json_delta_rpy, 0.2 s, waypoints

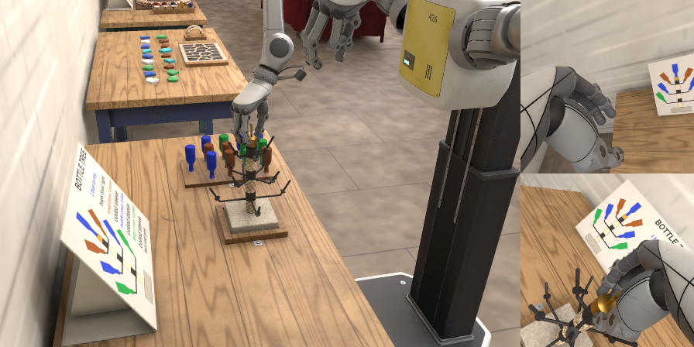R 573 10 1028, -2 2 -100, 86 51 0, 19, tips 16 33 134, 25 68 134, 7 69 135, -11 47 60. L 527 384 1346, 7 -16 -99, -91 -42 0, 39, tips 14 -23 134, 26 -78 136, 7 -78 136, -11 -43 71. Base. Camera 825 1168 1577, -20 -85 -48, -97 22 1

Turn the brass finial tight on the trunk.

{"right": {"position": {"x": 2.2, "y": -1.6, "z": -1.7}, "rotation": {"roll": -0.7, "pitch": -0.9, "yaw": -26.5}, "grip": 0.04, "thumb": {"thumb_x": 1.0, "thumb_y": 18.0, "thumb_z": -5.0}, "index": {"index_x": -0.6, "index_y": -2.9, "index_z": -0.9}, "middle": {"middle_x": -0.2, "middle_y": -5.9, "middle_z": -2.1}, "ring": {"ring_x": 0.0, "ring_y": 0.1, "ring_z": 0.0}}, "left": {"position": {"x": 0.9, "y": -0.4, "z": -0.2}, "rotation": {"roll": 0.1, "pitch": 0.0, "yaw": 0.0}, "thumb": {"thumb_x": -0.5, "thumb_y": -0.2, "thumb_z": 0.0}, "ring": {"ring_x": 0.0, "ring_y": -0.8, "ring_z": -0.4}}}
